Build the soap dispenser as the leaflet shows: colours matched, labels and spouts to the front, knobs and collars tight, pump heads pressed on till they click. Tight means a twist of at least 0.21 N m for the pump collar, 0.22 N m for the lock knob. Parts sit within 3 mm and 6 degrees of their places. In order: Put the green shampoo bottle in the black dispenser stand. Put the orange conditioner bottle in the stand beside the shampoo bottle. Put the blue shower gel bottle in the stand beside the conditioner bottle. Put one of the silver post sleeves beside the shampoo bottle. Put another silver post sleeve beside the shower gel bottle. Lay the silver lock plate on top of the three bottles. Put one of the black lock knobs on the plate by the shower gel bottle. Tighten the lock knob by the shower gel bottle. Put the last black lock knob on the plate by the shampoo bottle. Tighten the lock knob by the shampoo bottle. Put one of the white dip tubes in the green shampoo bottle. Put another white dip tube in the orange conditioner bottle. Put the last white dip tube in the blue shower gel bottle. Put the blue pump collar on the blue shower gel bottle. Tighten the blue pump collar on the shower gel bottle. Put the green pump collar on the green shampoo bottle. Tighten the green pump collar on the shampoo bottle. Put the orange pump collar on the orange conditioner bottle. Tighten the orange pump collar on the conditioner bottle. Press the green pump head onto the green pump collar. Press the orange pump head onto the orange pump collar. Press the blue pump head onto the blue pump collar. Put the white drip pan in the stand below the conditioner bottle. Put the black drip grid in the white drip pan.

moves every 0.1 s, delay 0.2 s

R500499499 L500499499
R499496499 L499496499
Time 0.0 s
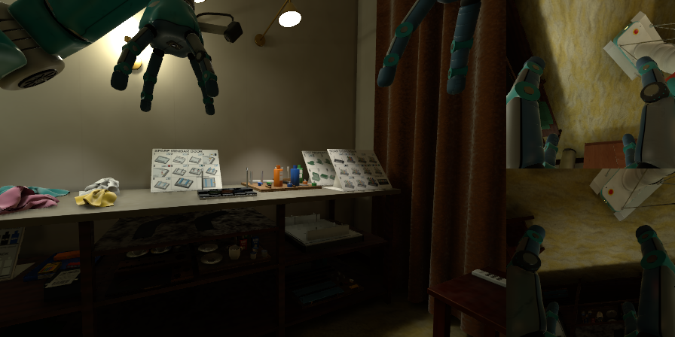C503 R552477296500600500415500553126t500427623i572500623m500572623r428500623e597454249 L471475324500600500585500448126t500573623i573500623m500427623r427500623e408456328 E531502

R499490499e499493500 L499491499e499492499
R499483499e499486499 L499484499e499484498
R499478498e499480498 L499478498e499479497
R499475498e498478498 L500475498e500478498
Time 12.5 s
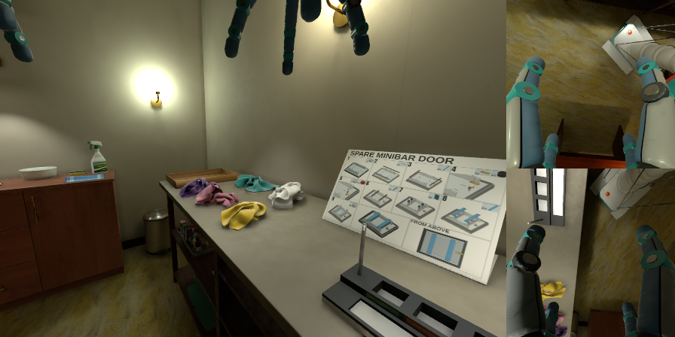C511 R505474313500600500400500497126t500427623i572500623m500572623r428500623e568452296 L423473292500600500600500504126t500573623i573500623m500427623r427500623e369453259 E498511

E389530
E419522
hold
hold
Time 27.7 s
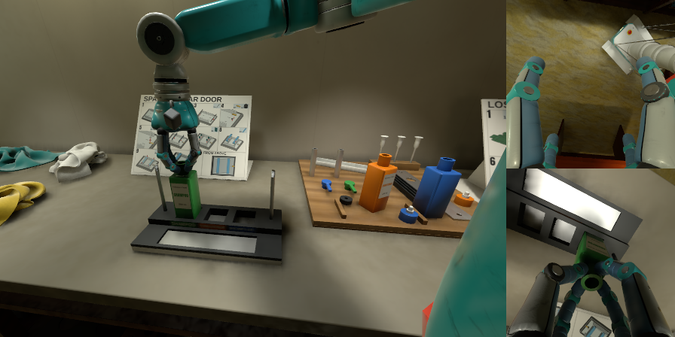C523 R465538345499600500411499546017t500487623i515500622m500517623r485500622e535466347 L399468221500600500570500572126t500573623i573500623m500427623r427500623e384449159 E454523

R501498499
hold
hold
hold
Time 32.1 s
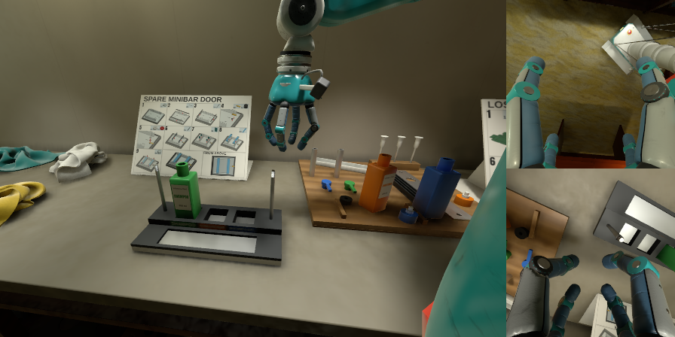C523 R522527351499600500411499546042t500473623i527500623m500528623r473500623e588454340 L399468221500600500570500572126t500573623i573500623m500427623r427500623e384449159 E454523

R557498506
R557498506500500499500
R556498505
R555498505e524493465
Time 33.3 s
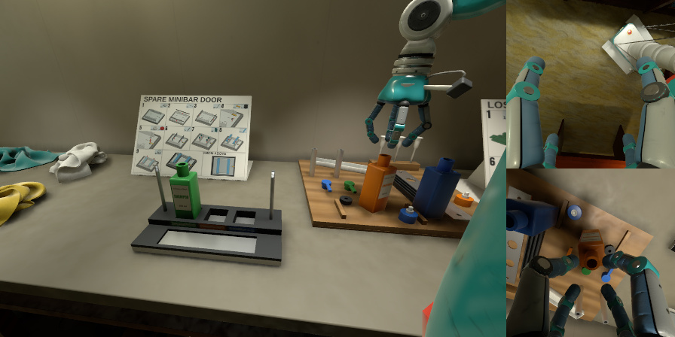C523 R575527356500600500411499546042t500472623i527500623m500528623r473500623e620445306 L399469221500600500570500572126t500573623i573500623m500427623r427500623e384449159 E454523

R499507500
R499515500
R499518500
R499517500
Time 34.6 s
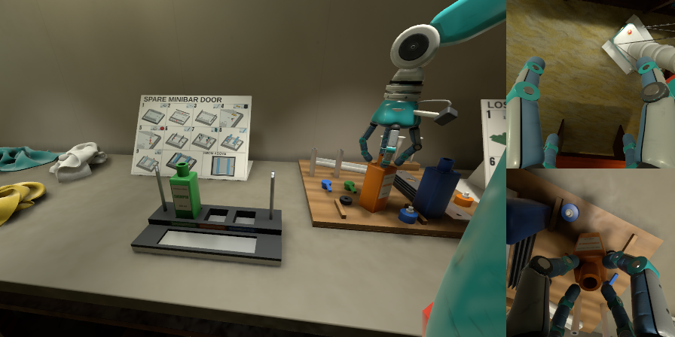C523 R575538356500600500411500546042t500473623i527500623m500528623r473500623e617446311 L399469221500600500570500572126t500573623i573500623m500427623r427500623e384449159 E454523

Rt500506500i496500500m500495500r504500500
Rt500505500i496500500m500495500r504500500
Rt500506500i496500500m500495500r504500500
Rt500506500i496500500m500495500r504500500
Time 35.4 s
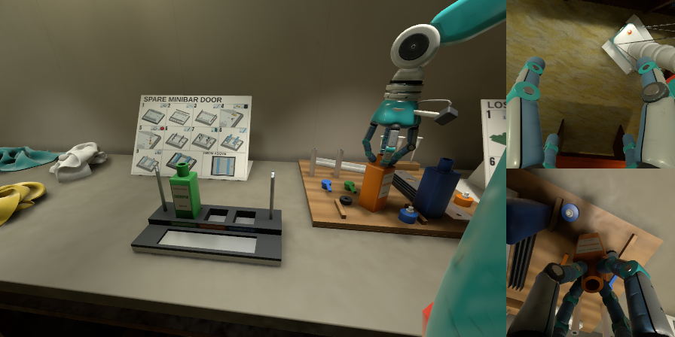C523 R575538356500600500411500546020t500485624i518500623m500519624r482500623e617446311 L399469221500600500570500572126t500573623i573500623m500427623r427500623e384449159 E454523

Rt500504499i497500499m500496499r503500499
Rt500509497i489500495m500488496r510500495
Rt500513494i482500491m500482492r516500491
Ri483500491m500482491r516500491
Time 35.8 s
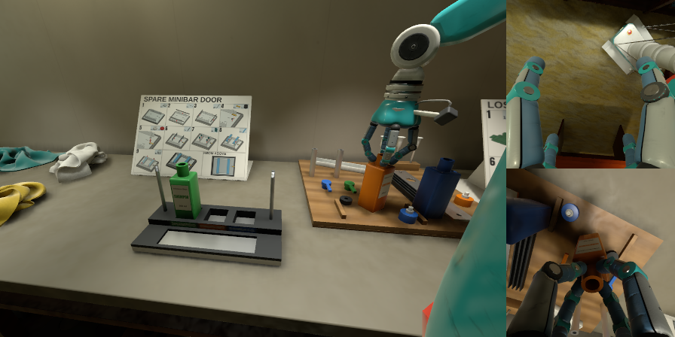C523 R575538356500600500411500546020t500485623i517500624m500519623r484500623e617446311 L399469221500600500570500572126t500573623i573500623m500427623r427500623e384449159 E454523

R500492500i483500491m500482491r516500491
R498482500t500512494
R489474502t500512493i483500490m500482490r516500491
R476471506500501500500
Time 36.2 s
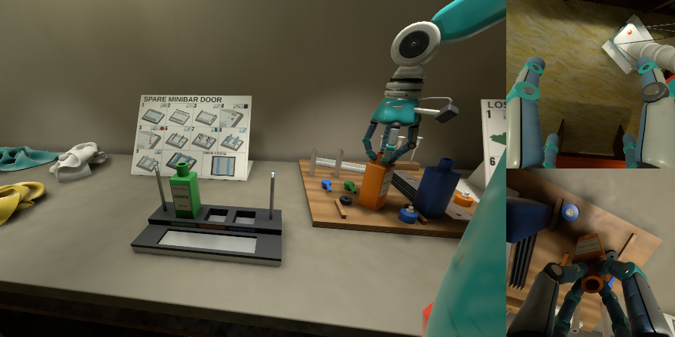C523 R575537356500600500411500546017t500487623i516500623m500517623r485500622e617446311 L399469221500600500570500572126t500573623i573500623m500427623r427500623e384449159 E454523

R464476509500504500500t500513493m500481490r517500490
R456484511500507500500i483500490
R451491512500509500500i482500490
R450496512500510500500
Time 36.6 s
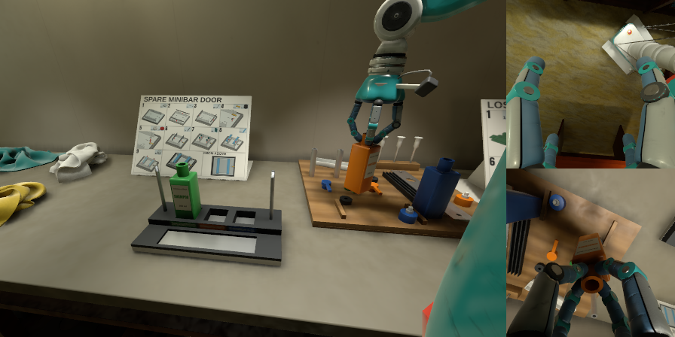C523 R563526359500600500413500550017t500487623i516500623m500517623r485500622e615446314 L399468221500600500570500572126t500573623i573500623m500427623r427500623e384449159 E454523

R450499510500510501500
R450500507500510501500
R450500503500510500500
R450500498500510500500e463507525
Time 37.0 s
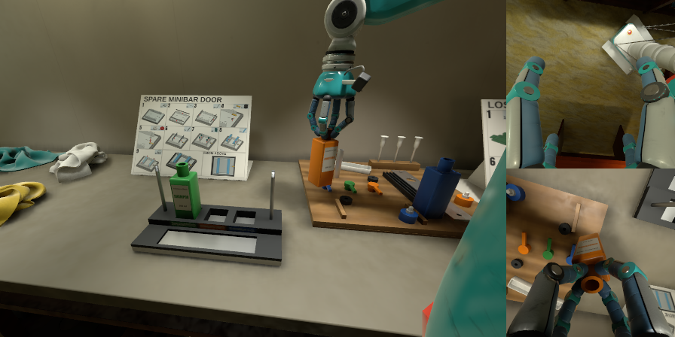C523 R541526364500600500422500562017t500487623i516500622m500517623r485500622e603451329 L399469221500600500570500572126t500573623i573500623m500427623r427500623e384449159 E454523

R450500493500510501500
R450499488501510501500
R453500483501510500500
R454500479500509500500
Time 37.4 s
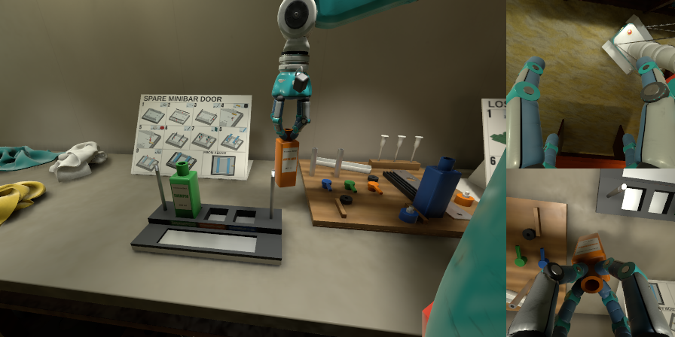C523 R518526363500600500432500574017t500487623i516500622m500517623r485500622e587454340 L399468221500600500570500572126t500573623i573500623m500427623r427500623e384449159 E454523

R455501476500510501500
R456501474500510501500
R458501474500509500500t500514492i483500491m499481489r517500491e459504507
R461503476500509500500e460502504
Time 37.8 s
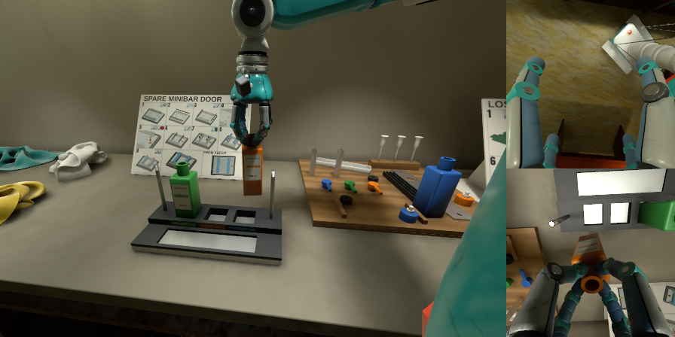C523 R500527355500600500442500582017t500487623i516500622m500517623r485500622e571457347 L399468221500600500570500572126t500573623i573500623m500427623r427500623e384449159 E454523

R468506480500507501500
R478508486500504501500
R488506492
R496502496
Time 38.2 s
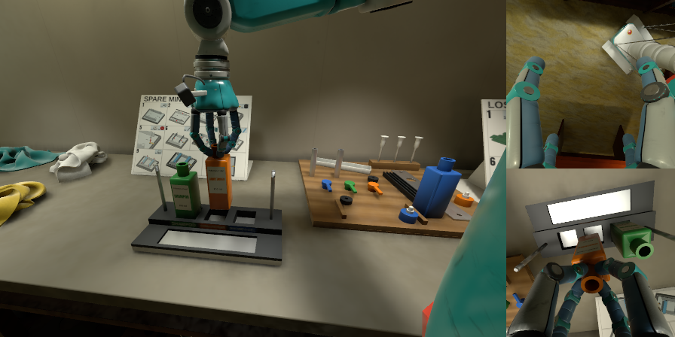C523 R482530344500600500454500589017t500487623i516500622m500517622r485500622e554459349 L399469221500600500570500572126t500573623i573500623m500427623r427500623e384449159 E454523

hold
hold
R501499500500501500500
R502502500500502500500
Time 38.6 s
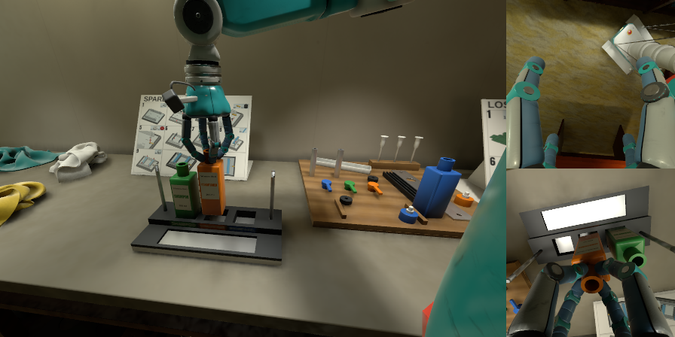C523 R480532343499600500454499589017t500487623i516500622m500517622r485500622e550460349 L399468221500600500570500572126t500573623i573500623m500427623r427500623e384449159 E454523

R502503499499503500500
R503503499499504500500m499480489r516500491
R502503499m499480489
R501504500m499480489
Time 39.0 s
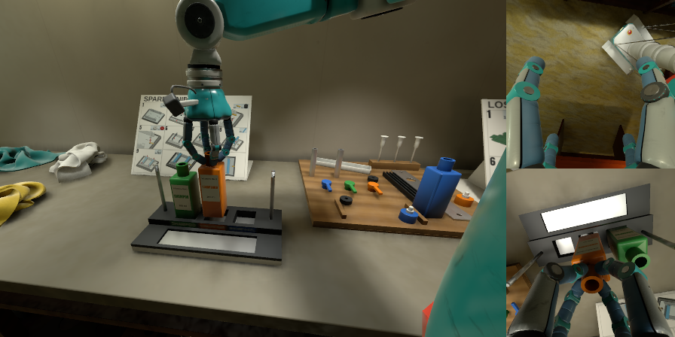C523 R480533343499600499458500591017t500487623i516500622m500517622r485500622e550461349 L399468221500600500570500572126t500573623i573500623m500427623r427500623e384449159 E454523

R500504499m499480489
R500504499m499480489
R501504499m499480489
R501504500m499480489
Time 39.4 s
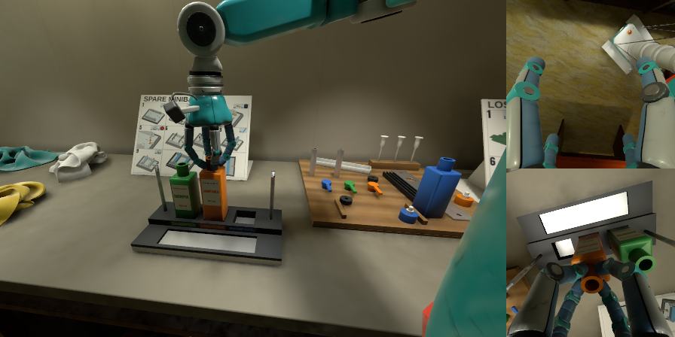C523 R480535343500600499459500591017t500487623i516500622m500517622r485500622e550462349 L399468221500600500570500572126t500573623i573500623m500427623r427500623e384449159 E454523

R500503500m499480489
R500503500m499480489
R501504499i484500492m498480489
R501504499m498480489r516500492
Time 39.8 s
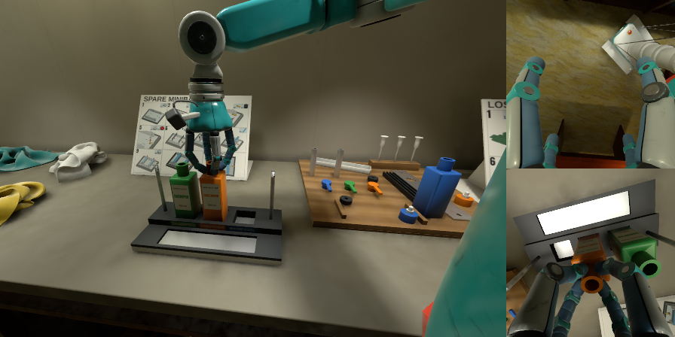C523 R480538343499600499459500591017t500487623i516500622m500517622r485500622e550464349 L399468221500600500570500572126t500573623i573500623m500427623r427500623e384449159 E454523

R501503499m498480489
R501498499m498480489
Rm498480489
R500499500m498480489
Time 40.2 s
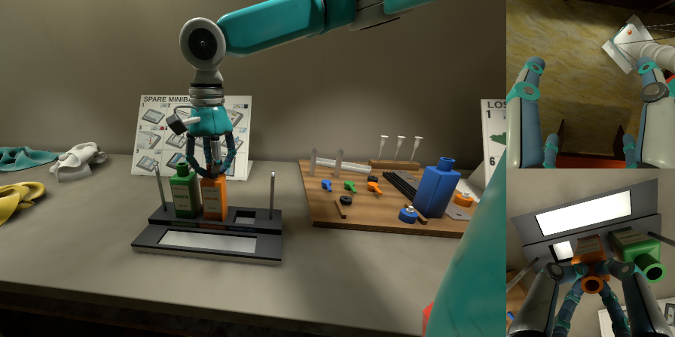C523 R480540343499600499459500591017t500487623i516500623m500517622r485500622e550465349 L399468221500600500570500572126t500573623i573500623m500427623r427500623e384449159 E454523

Rm498480489
Rm498480489
Rm498480489
Ri485500493m498482491r514500493
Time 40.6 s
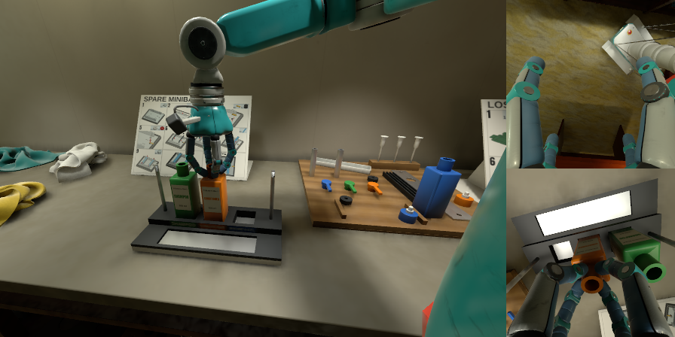C523 R480540343499600499459500591017t500487623i516500623m500517622r485500622e550465349 L399468221500600500570500572126t500573623i573500623m500427623r427500623e384449159 E454523

Rt500506497i493500497m499491496r507500497
Rt500499500i501500500m500501500r499500500
Rt500498500i502500500m500502500r498500500
Rt500497500i503500500m500503500r497500500
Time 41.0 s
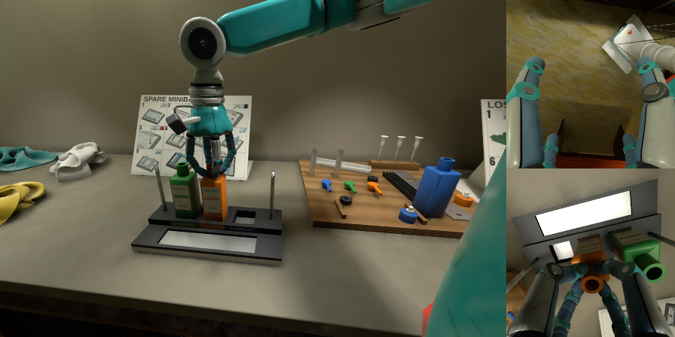C523 R480540343499600499459500591018t500486623i516500623m500517623r485500623e550465349 L399468221500600500570500572126t500573623i573500623m500427623r427500623e384449159 E454523

Rt500497500i503500500m500503500r496500500
Rt500490500i509500500m500509500r491500500
Ri507500500m500506500
Rt500493500
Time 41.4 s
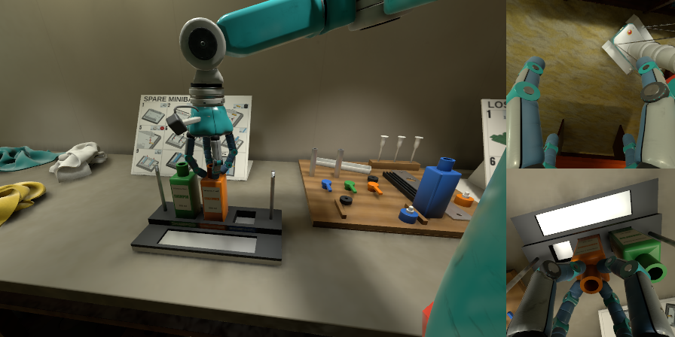C523 R481540343499600499459500591025t500482623i520500623m500521623r481500623e550465349 L399468221500600500570500572126t500573623i573500623m500427623r427500623e384449159 E454523

hold
Ri501500500
Ri501500500
hold
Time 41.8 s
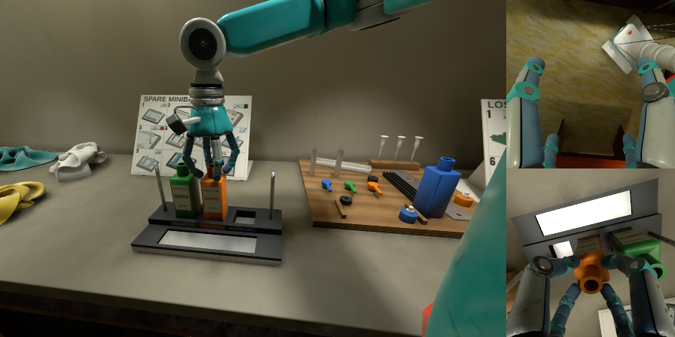C523 R481540343499600499459500591039t500474623i526500623m500526623r474500623e550465349 L399468221500600500570500572126t500573623i573500623m500427623r427500623e384449159 E454523

R500495500
R500492500
R501487499
R501482499
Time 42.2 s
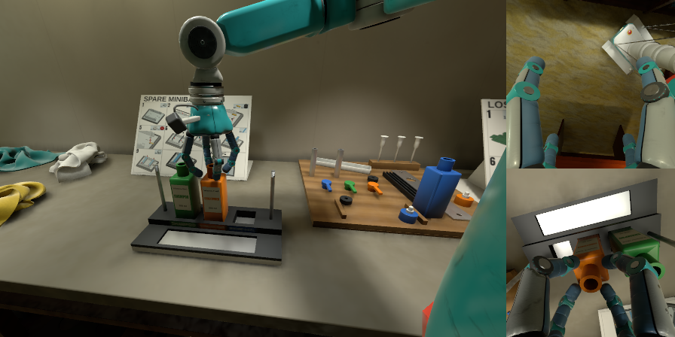C523 R480539343499600499459500591039t500474623i527500623m500526623r474500623e550465349 L399468221500600500570500572126t500573623i573500623m500427623r427500623e384449159 E454523

R501485499
hold
hold
R512491501500492500500t500499500i501500500m500502500r498500500
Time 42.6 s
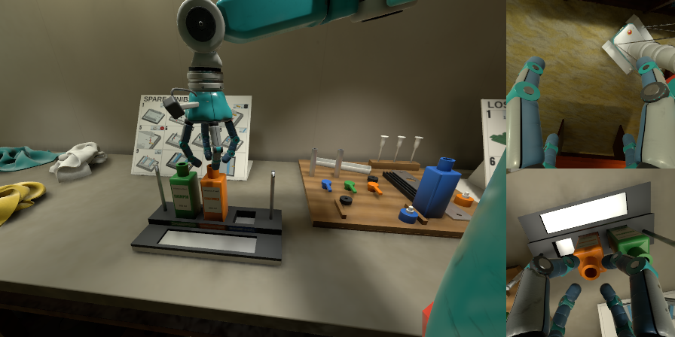C523 R480534343499600499459500591039t500474623i527500623m500526623r474500623e551462349 L399468221500600500570500572126t500573623i573500623m500427623r427500623e384449159 E454523

R525484501500483500500
R540484501501474500500t500499500
R551488502501469500500
R556492503500466500500
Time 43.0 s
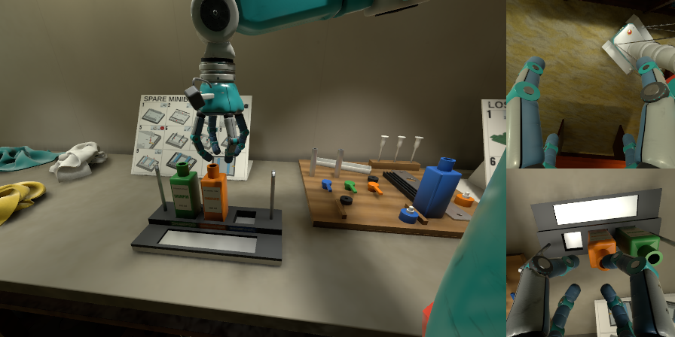C523 R488530343499600499444500583041t500473623i527500623m500528623r472500623e556460349 L399468221500600500570500572126t500573623i573500623m500427623r427500623e384449159 E454523

R557494503500466500500
R557496503500466499500
R557497502500465499500
R557497503500465499500
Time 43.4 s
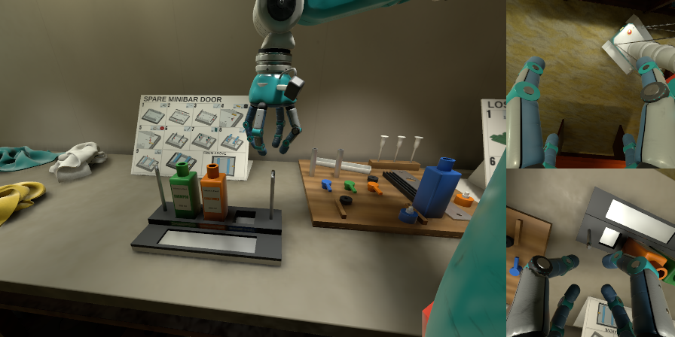C523 R512527345499600500411499545042t500473623i527500623m500528623r472500623e580456344 L399468221500600500570500572126t500573623i573500623m500427623r427500623e384449159 E454523

R557498503500465500500
R557499502500465500500
R557499502501466499500
R557499503501466499500e533489458
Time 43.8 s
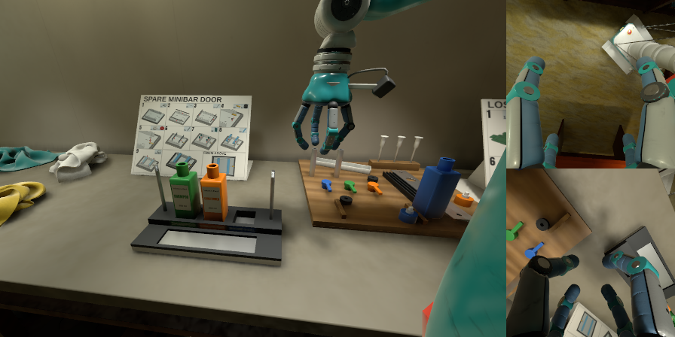C523 R537527346499600499400499494042t500473623i527500623m500528623r472500623e601451330 L399468221500600500570500572126t500573623i573500623m500427623r427500623e384449159 E454523

R557499503500465499500e529492458
R557499503500465500500
R558499503500465500500
R557498503500465499500
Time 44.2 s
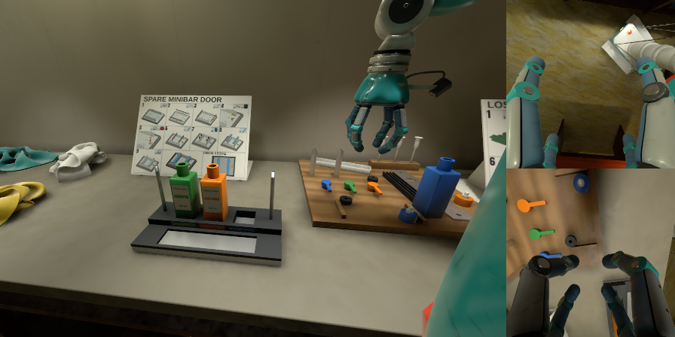C523 R562527347499600500416499446042t500473623i527500623m500528623r472500623e616446312 L399468221500600500570500572126t500573623i573500623m500427623r427500623e384449159 E454523

R556499503500465499500
R556499503500465499500e511501470
R554499502501467500500
R544499502501473500500
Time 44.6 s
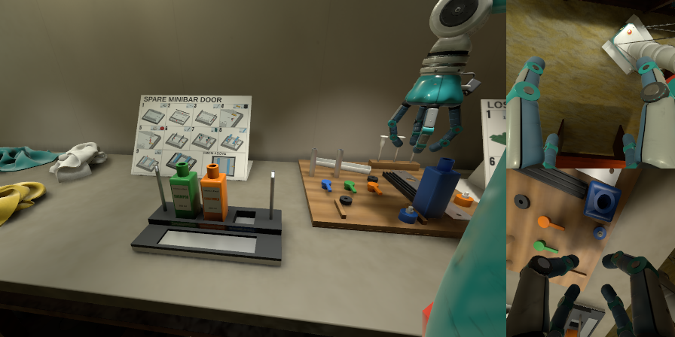C523 R587527348500600500454500411042t500473623i527500623m500528623r472500623e623443296 L399468221500600500570500572126t500573623i573500623m500427623r427500623e384449159 E454523

R532499501500480499500
R516498501500489499500
R505498501500496500500 L500499500
hold
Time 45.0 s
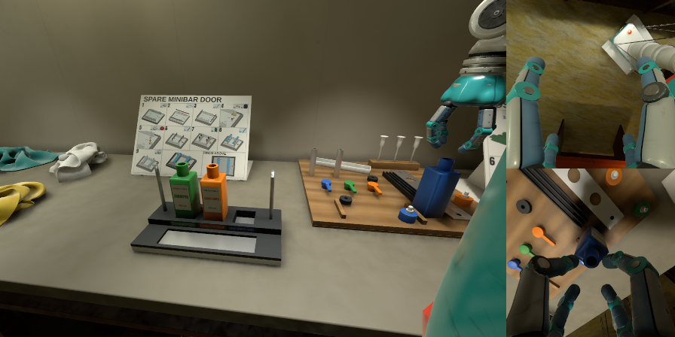C523 R604527349500600500488500401042t500473623i527500623m500528623r472500623e626444287 L399468221500600500570500572126t500573623i573500623m500427623r427500623e384449159 E454523

hold
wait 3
R499499500
hold
hold
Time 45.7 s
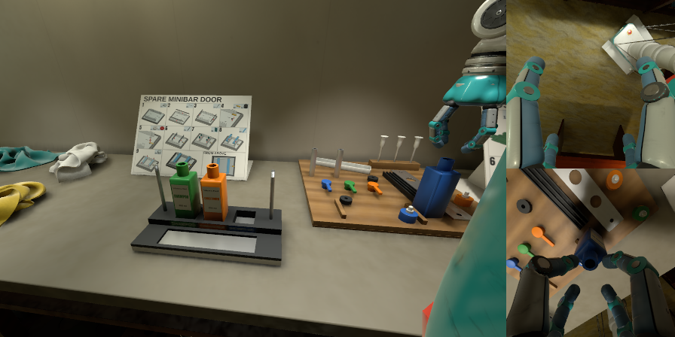C523 R604527349500600500490500401042t500473623i527500623m500528623r472500623e626445287 L399468221500600500570500572126t500573623i573500623m500427623r427500623e384449159 E454523

hold
R501506499
R500515500
R500518500
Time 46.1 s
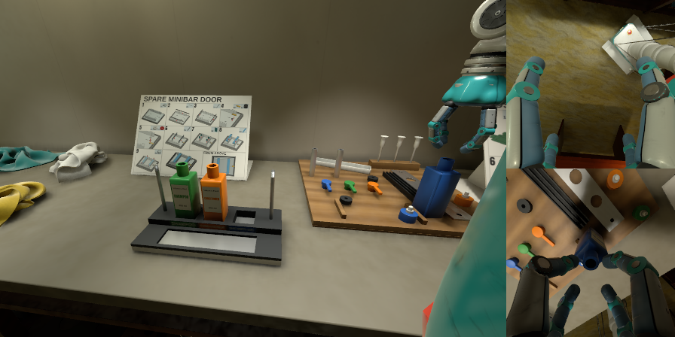C523 R604528349500600500490500401042t500473623i527500623m500528623r472500623e626445287 L399468221500600500570500572126t500573623i573500623m500427623r427500623e384449159 E454523

R500516500
R500513500
R500510500
hold
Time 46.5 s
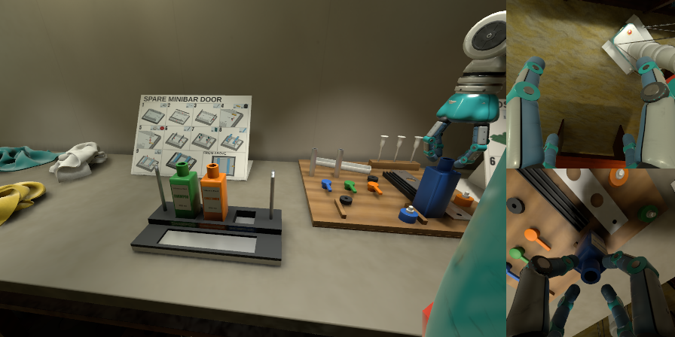C523 R604536349500600500490500401042t500473623i527500623m500528623r472500623e626445290 L399468221500600500570500572126t500573623i573500623m500427623r427500623e384449159 E454523

R501500499
hold
hold
Rt500504500i496500500m500497500r503500500
